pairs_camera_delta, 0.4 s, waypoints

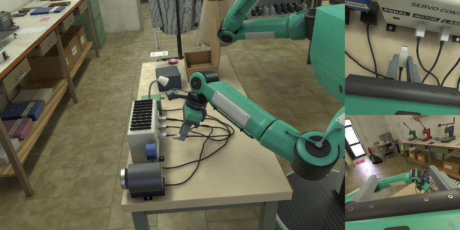R 252 -408 1025, -48 55 -68, -86 -15 49, 110. L 34 68 1054, -31 81 50, -1 -53 85, 17. Camera 683, -8 -85 -53

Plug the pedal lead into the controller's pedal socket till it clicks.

R: rotation rx=+0.0 ry=+0.0 rz=+0.1 | L: position x=-24 y=+25 z=-15 rotation rx=-0.1 ry=-1.0 rz=-0.2 grip=-17
